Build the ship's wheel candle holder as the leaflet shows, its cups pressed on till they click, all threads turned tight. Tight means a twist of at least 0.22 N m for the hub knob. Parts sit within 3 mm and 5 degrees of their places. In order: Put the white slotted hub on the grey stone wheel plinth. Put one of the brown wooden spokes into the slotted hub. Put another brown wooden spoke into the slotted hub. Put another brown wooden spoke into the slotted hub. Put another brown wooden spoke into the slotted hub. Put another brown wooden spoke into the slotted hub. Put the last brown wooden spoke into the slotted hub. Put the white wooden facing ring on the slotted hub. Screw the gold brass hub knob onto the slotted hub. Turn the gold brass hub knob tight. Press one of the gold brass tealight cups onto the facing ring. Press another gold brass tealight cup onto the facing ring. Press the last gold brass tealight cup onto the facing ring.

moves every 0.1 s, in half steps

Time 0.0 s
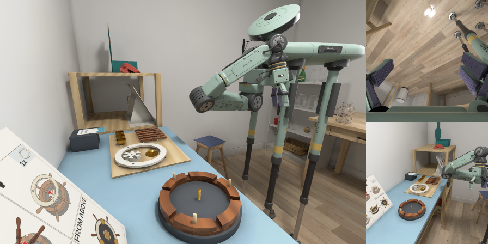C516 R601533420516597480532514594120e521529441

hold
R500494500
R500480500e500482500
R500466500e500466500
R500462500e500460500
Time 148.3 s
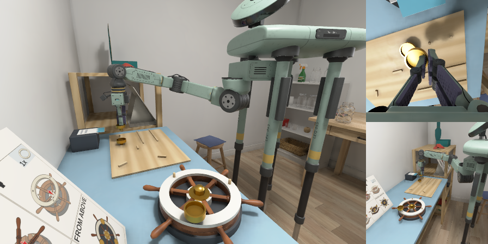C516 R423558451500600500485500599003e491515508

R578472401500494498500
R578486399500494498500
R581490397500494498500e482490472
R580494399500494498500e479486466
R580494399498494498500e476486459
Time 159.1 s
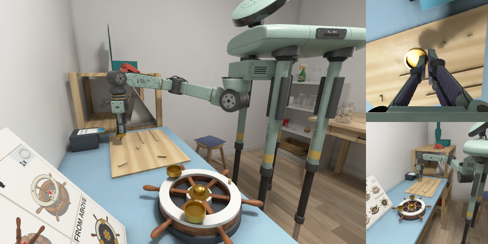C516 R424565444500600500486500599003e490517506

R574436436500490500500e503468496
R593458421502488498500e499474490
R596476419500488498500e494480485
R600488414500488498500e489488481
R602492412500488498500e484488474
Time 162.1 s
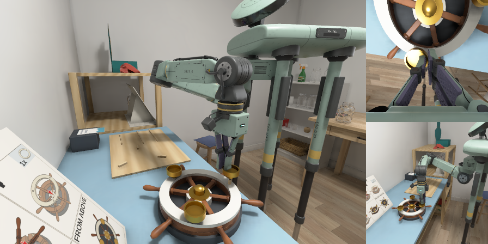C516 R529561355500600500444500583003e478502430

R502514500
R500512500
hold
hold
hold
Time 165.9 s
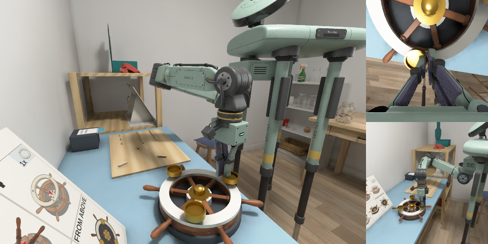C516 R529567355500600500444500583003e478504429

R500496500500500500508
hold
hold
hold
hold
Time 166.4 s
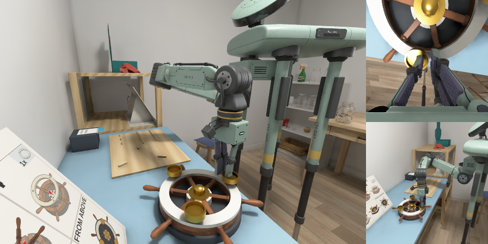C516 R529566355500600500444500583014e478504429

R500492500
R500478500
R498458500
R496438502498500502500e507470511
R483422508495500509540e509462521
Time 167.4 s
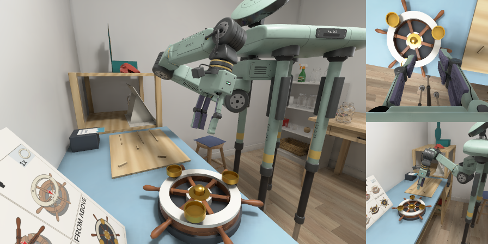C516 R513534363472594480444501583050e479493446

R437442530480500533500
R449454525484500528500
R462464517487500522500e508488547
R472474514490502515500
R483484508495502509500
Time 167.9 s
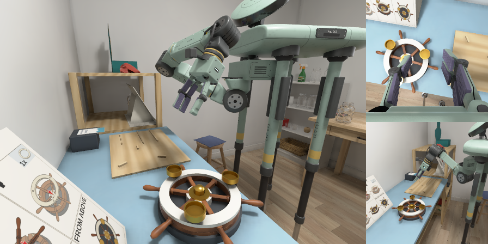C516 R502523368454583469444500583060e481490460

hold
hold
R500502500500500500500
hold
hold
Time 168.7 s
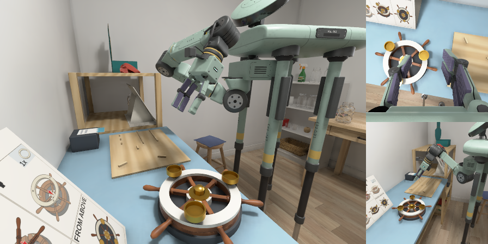C516 R502523368454583469445500583060e481490461

done
